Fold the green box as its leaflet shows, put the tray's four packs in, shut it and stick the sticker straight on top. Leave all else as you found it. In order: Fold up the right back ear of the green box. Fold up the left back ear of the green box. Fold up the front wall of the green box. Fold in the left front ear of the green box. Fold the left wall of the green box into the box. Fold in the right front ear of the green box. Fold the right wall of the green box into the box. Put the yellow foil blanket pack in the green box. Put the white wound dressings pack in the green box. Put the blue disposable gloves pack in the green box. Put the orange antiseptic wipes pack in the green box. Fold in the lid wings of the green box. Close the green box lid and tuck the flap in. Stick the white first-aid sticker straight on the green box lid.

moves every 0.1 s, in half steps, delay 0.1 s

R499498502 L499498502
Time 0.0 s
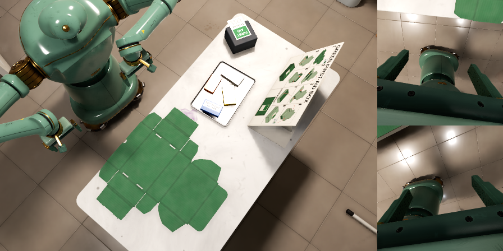C573 R375805329500600500428500430110e305764321 L448786390501600499427500431110e483739454

hold
B502499501
B504498501
B505497502
L500500500 B507496502
B509494503
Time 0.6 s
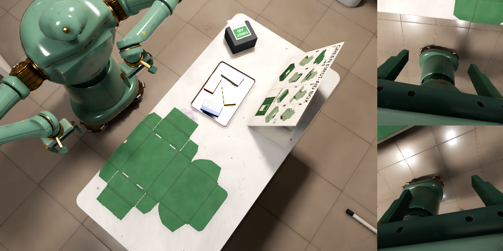C573 R377805327500600501429500430110e306764320 L449786389501600499428500431110e483739453

B510493504
B511493504
B513492505
B515491505
B516491506
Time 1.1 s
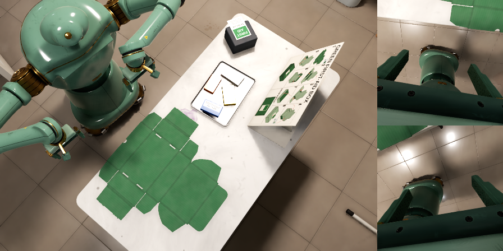C573 R380804321500600500430500429110e309764312 L451786384501600499429500430110e484739448

B517490506
B518489506
B518489507
R500500500 B520488507
B520487507
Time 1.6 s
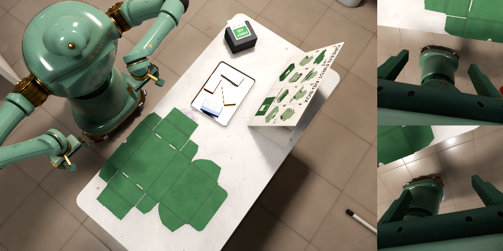C573 R386805310500600501431501427110e315764301 L455786375501600499431500428110e487739441

B521487508
B521487508
B521487507
B521487507
B521487508
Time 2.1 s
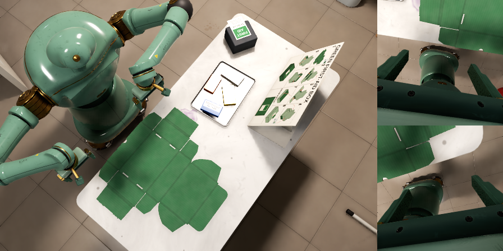C573 R393805299500600501433500425110e322764287 L461786365501600499433500426110e490739432

B521487508
B521488507
B520488507
B519488507
B519489507
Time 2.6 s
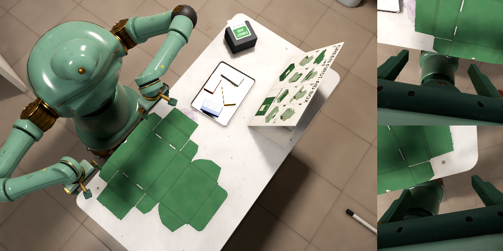C573 R401805287500600501436500423110e330764274 L466786355501600499435500424110e494739423

B518490506
B517490506
B515490505
B514491505
B513492505
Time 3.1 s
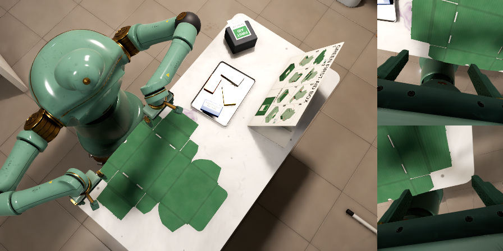C573 R407805278500600501437500422110e337764263 L471786348501600499436500423110e497739416

B511493504
B510494503
B508496503
B506497503
B505497502
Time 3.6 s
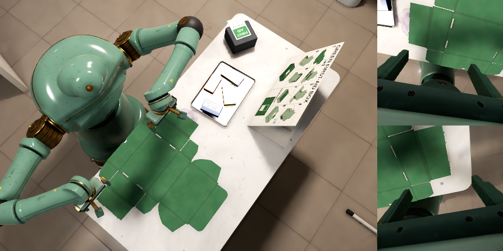C573 R411805273500600501438501421110e341764256 L474787343501600500437500422110e500739411

hold
hold
hold
L499500502
R500502500
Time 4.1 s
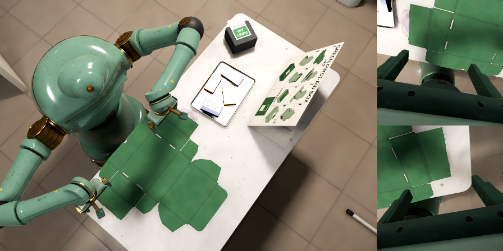C573 R411805272500600501439500421110e342764254 L474786343501600499438500422110e500739410

Re499492502 L500502500e500496500
R499500502e495484504 Le500490500
Re495478504 Le500488500
Re494476505 Le502488501
R500502500e495472507 Le499486502
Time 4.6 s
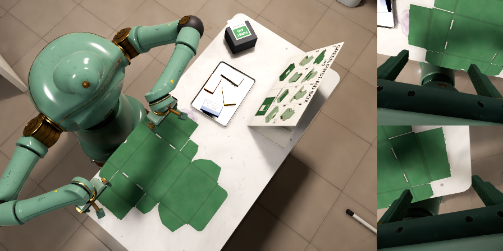C573 R411805272500600501439500421110e342761255 L474787342501600500438500422110e500737410

Re495472507 L499500502e498484503
Re495474507 Le499484502
R497498501e495472507 L499498502e498484503
Re497474505 L499498502e498486503
R499498502e498480503 L499498502e499490502
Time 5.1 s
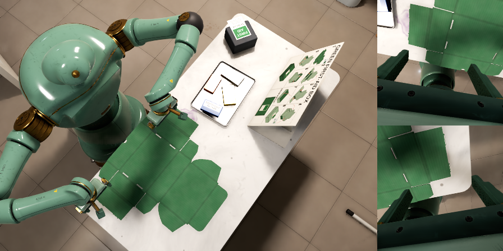C573 R411805272500600501438500421110e341753257 L474787343501600500438500422110e499733411

Re498486503 Le499492504
hold
hold
R500496500
hold
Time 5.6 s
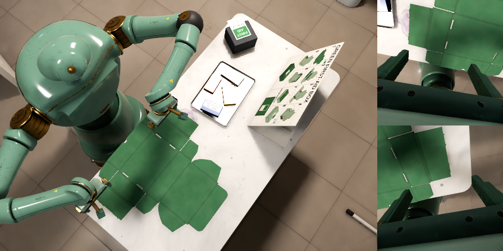C573 R411805272500600501438501421110e340750257 L475787343501600500438500422110e499732411

hold
R534526482492500502460 L490542469486500507460
R570554465484498502460 L481584439468498515460
R589568459480498501460 L483606425462498517460
R586564459478498500460 L482600427462498517460
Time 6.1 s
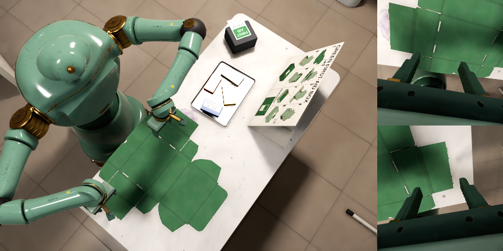C573 R421812267499600494439494421070e348750256 L472798334494599486439485422061e502740409

R580562460478498500460 L476598428462498517460
R578560461480498501469 L479592432463498516468
R569552467483498500500 L482580442467498514500
R552536477487498498500 L487558455473498511500
R528518488 L491532474484498506500
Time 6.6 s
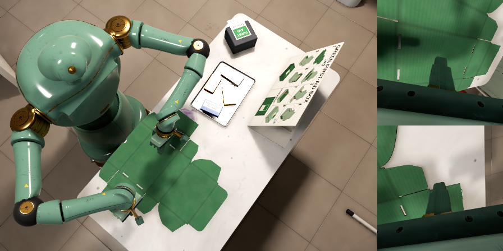C573 R441828257497597478440481423000e372754257 L468822316481588457444455430000e507767407

R508506496497500498500 L496510492
L497500501497500501500
R500498500498500499500
hold
R500502500 L500504500
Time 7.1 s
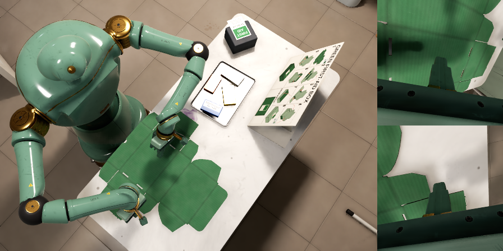C573 R443830256498597475440479423000e376756257 L467825314480586453446450432000e506773407

R497520501 L499530502
R496540502 L501556503
R499542502 L501556503
R499532502 L499540502
R497522501 L499526502
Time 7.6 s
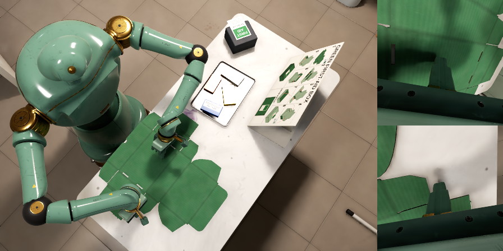C573 R443837256498597475440479423000e377760257 L468835315480586453446450432000e506779408

R497514501 L499518502
R499510502 L500510500
hold
hold
R504504508 L500512500
R509498516 L500516500
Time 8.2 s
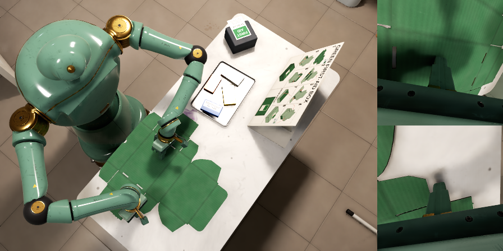C573 R443839256499597475439479423000e377761257 L468838315480586452446450433000e505781408

R513498521
R511498515 L500516500
R507500507
R505498506
R505496506
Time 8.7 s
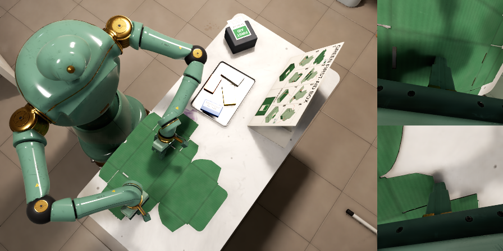C573 R445839259498597475439479423000e380761258 L468838315480585452446450433000e505782408

R505492506
R505486506508500496500
R505482506515500489500
R506480509522498481500
R507480512529498479500
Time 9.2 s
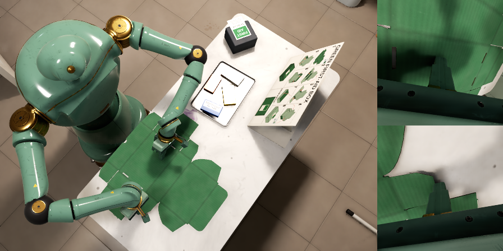C573 R445836259501598479439484423000e377760257 L468838315479585452446449433000e505782408

R508480513533500476500
R510480514531500475500
R510480517531498475500
R513480521531498475500
R516482523532500478500
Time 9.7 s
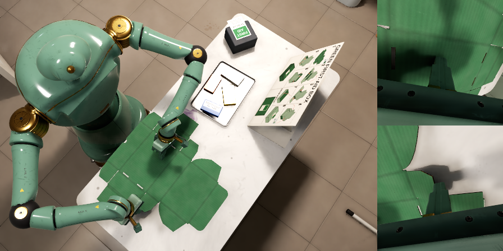C573 R447831261522597505439517422000e364764254 L468838315480586452446450433000e505782408

R516480526529500479500
R520482528519500486500
R521486529
R524494533
R527502535
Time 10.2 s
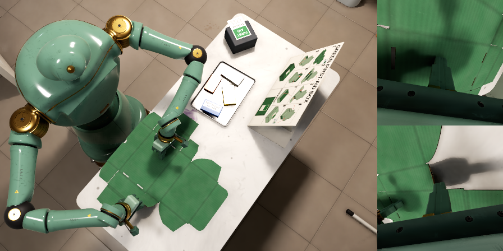C573 R451824266536591522443540428000e359767254 L468838315480585452446449433000e505782408

R531514540497498505500
R531526543492498509500
R533516540487500508500
R530516537486500510500
R527526535490500508500
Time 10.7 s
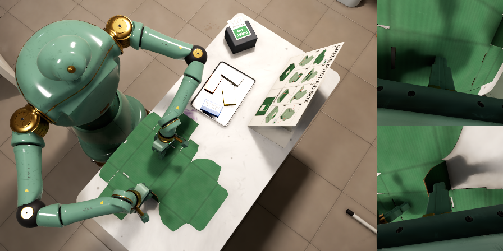C573 R458826276532593517442533426000e370767255 L468838315479585452446449433000e505782408

R525534531495500504500
R517536521
R513536513
R507530507
R502522504 L500512500
